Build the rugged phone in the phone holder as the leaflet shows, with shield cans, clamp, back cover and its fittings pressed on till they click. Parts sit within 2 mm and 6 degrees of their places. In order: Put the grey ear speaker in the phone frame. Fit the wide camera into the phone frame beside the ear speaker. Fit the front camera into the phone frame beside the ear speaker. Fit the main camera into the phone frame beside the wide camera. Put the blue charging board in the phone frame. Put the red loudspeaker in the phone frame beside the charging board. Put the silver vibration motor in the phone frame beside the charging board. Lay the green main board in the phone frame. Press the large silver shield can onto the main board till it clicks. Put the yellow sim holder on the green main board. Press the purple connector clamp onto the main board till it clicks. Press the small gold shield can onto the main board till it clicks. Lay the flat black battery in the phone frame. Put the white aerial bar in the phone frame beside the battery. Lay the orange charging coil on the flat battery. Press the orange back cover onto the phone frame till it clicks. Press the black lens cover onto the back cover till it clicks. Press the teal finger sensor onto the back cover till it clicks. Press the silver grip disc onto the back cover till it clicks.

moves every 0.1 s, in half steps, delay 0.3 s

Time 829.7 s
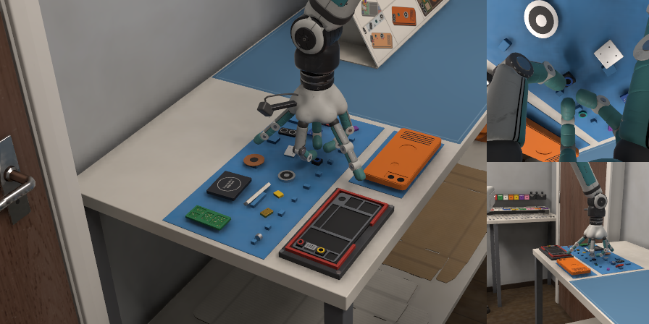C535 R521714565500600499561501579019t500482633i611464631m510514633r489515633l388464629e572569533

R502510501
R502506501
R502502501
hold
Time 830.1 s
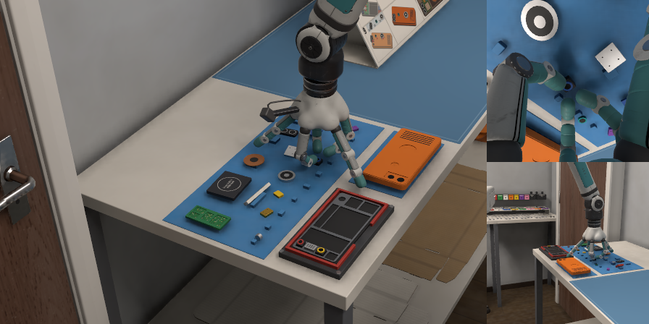C535 R521717565497600503559499580019t500482633i611464631m510514633r489515633l388464629e571570532

hold
Rt500502500m499498500r501499500
Rt500505500m497496500r503496500
Rt500505500m497496500
Rt500505500m496495500r503496500
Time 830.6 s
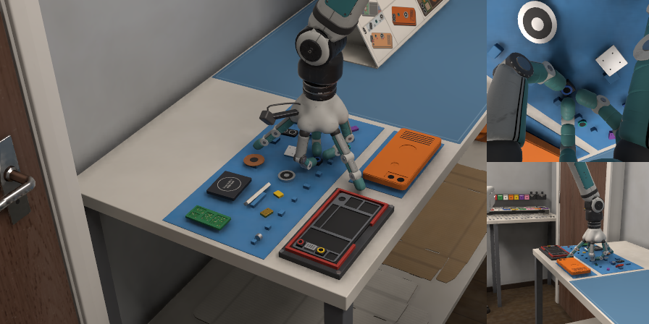C535 R521718565497600503559499580019t500482633i611464631m510514633r489515633l388464629e571570533

Rt500501498i501500499m499498498r501499498
Rl502500502
Ri499500500l504501503
R503492499t500502499r500499499
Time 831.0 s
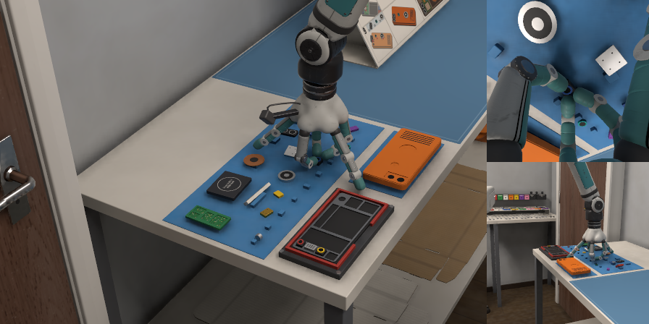C535 R521718565497600503559499580013t500486634i611464631m508512635r491513634l388464629e571570533

R503484497m499499499
R503476488i502500498l501501501
R503470475
R504472453500498500500
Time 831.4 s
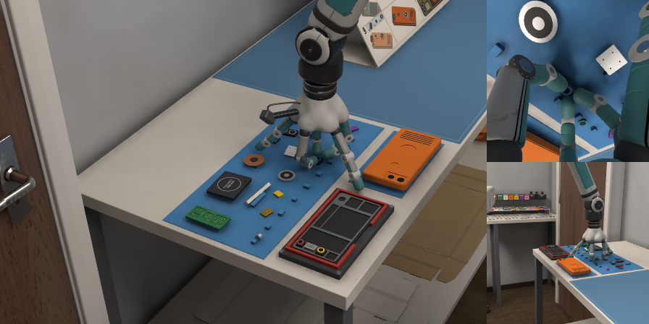C535 R521717565497600503560499580014t500485633i607465634m509512633r491513632l392465633e571570533

R504476434
R503480416
R505484403500498500500
R505488392
